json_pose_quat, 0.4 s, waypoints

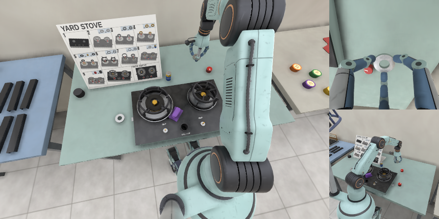R 573 -189 98, 0 0 -100, 89 -46 0, 47, tips 0 -31 147, 27 16 146, -27 16 147. Base. Head -17 66. Camera 34 193 664, 39 -12 -91, -29 -96 0
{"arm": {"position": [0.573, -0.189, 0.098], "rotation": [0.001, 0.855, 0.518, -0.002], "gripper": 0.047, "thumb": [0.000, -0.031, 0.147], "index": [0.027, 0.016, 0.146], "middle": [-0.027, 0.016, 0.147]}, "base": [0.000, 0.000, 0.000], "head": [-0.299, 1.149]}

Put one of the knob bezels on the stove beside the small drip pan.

{"arm": {"position": [0.572, -0.190, 0.099], "rotation": [0.002, 0.855, 0.518, -0.001], "gripper": 0.032, "thumb": [0.000, -0.026, 0.145], "index": [0.022, 0.012, 0.145], "middle": [-0.022, 0.012, 0.145]}, "base": [-0.073, 0.022, 0.196], "head": [-0.301, 1.146]}
